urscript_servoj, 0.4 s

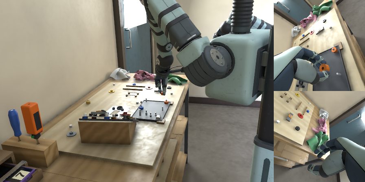R joints 116 99 95 129 84 2 -61, 374 -408 201, 0 0 -100, 100 1 0, 27, tips 12 19 104, 20 60 106, 5 59 106, -8 34 55. L joints 142 2 38 131 17 18 -12, 389 2 118, -5 2 -100, -81 59 5, 14, tips 13 -25 104, 21 -51 106, 5 -52 105, -8 -36 47. Torso joints 684. Base. Camera -259 858 527, 65 -68 -35, -73 -68 -6
servoj([2.0181, 1.7236, 1.6666, 2.2481, 1.4644, 0.0370, -1.0580]) # right
rq_move(168) # right
set_thumb([0.012, 0.019, 0.104]) # right
set_index([0.020, 0.060, 0.106]) # right
set_middle([0.005, 0.059, 0.106]) # right
set_ring([-0.008, 0.034, 0.055]) # right
servoj([2.4716, 0.0290, 0.6671, 2.2917, 0.2916, 0.3074, -0.2143]) # left
rq_move(211) # left
set_thumb([0.013, -0.025, 0.104]) # left
set_index([0.021, -0.051, 0.106]) # left
set_middle([0.005, -0.052, 0.105]) # left
set_ring([-0.008, -0.036, 0.047]) # left
set_torso([0.684])
set_base([0.000, 0.000, 0.0000])

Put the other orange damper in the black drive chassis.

servoj([2.0181, 1.7211, 1.6668, 2.2487, 1.4655, 0.0375, -1.0556]) # right
rq_move(169) # right
servoj([2.4359, 0.0251, 0.6463, 2.2982, 0.2841, 0.3511, -0.2274]) # left
rq_move(255) # left
set_thumb([0.014, -0.035, 0.102]) # left
set_index([0.019, -0.046, 0.104]) # left
set_middle([0.005, -0.049, 0.104]) # left
set_ring([-0.008, -0.035, 0.047]) # left
